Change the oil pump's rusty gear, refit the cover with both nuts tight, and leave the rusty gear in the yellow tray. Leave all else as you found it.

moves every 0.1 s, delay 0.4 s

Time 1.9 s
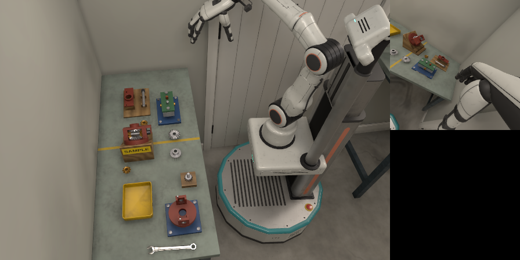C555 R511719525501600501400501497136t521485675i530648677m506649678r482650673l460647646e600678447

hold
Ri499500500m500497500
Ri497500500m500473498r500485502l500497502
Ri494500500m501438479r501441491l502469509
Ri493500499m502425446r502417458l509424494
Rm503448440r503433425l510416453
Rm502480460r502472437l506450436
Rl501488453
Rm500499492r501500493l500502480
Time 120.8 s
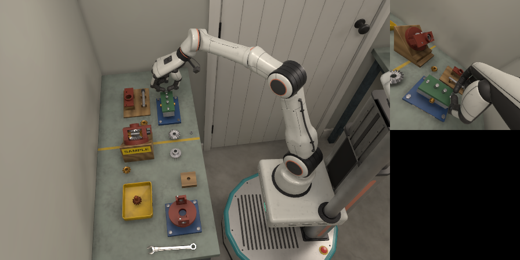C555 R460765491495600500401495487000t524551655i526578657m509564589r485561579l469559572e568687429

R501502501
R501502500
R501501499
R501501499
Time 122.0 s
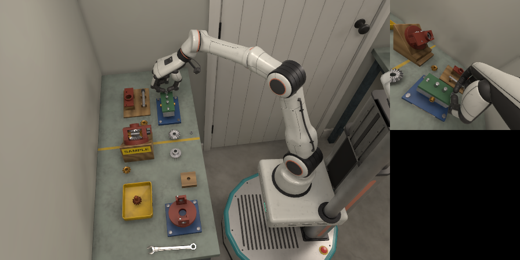C555 R460767492494600499401494487000t524551654i526579657m509564589r485561579l469559572e568687430

Rt500498500i500503500
Rt500497500i500503500
Rt500494500i499507500m500499503r500499502l500499502
R501501498i499507500m500499508r500498506l501498505
R501504497m500499508r501495507l502496506
R501504497m500500509r500498508l501498507
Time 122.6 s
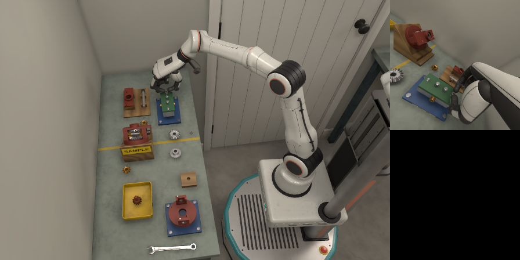C555 R460768492495600499401494487002t524549654i526582657m509564589r485561579l469559572e568687430

Rm499499508
Rr500501505l500501504
Rr500500503l501500503
R502499499m500500502r500500503
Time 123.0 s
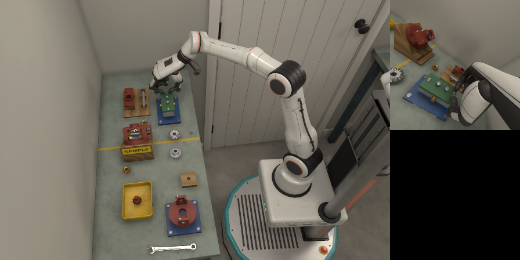C555 R460769491495600499401494487010t524544654i525589657m509563599r486557587l470555579e568687429

R510499493l501500502
R516499489l500500501
R510498498
R500499511i500499499
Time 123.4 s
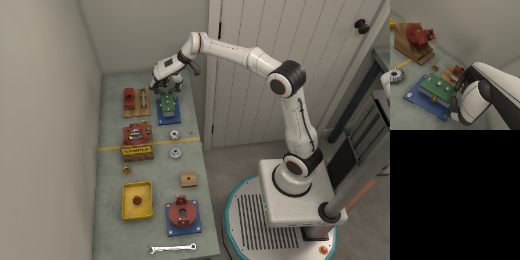C555 R460769491495600499401494487010t524544654i525589657m509561604r486557592l470556584e568687429

R498500518
R499500520
R488500511i500496499
R476500500i500496499
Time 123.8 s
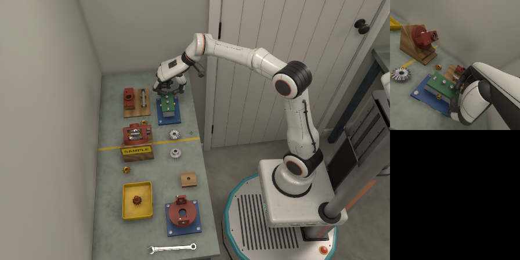C555 R463769490494600499401494487010t524544654i525590657m509561605r486558593l469556585e570685428

R483500489i500499500
R498499483
R503498480t501501500
R502498480
